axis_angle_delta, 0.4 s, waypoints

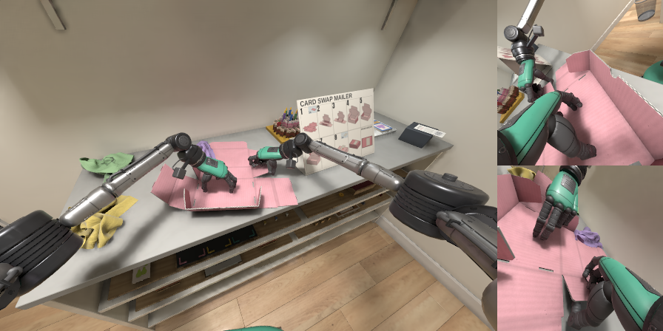R 654 -116 12, 11 19 -98, 46 86 22, 30, tips 16 16 107, 16 78 108, 6 44 74, -10 40 66, -21 39 60. L 561 55 19, 2 4 -100, 1 100 4, 78, tips 15 0 125, 24 -93 125, 6 -94 125, -10 -41 66, -22 -39 60. Base. Head -6 33. Camera 147 -8 489, 75 -9 -66, -10 -99 1

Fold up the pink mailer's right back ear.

right position: 0.3 3.6 2.8; rotation: -0.99 0.13 0.07 0.5; gripper: 3.0; thumb: 0.0 0.0 -0.1; index: 0.0 0.0 0.0; middle: 0.0 0.0 0.0; ring: 0.0 0.1 0.0; little: 0.0 0.1 0.0
left position: -0.1 0.2 -1.6; rotation: 0.94 0.35 0.01 2.9; gripper: 8.5; thumb: 0.0 0.0 0.0; index: 0.1 0.0 0.0; middle: -0.1 -1.2 0.2; ring: 0.0 0.0 0.0; little: 0.0 -0.1 0.0
base: 0.0 0.0 0.0
head: 0.1 0.0
